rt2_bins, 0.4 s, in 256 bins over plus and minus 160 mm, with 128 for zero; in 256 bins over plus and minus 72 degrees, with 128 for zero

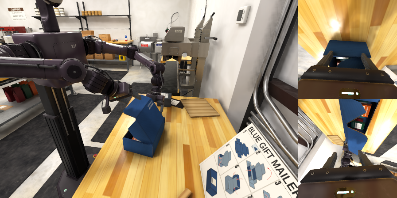R 535 -76 290, 27 72 -64, -91 -3 -41, 68. L 566 135 91, 1 -42 -91, 100 0 1, 90. Base. Camera 817 -598 596, -32 83 -46, 94 35 0

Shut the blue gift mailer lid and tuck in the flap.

0 131 198 116 97 128 114 98 128 129 128 128 128 128 46 128 128 128
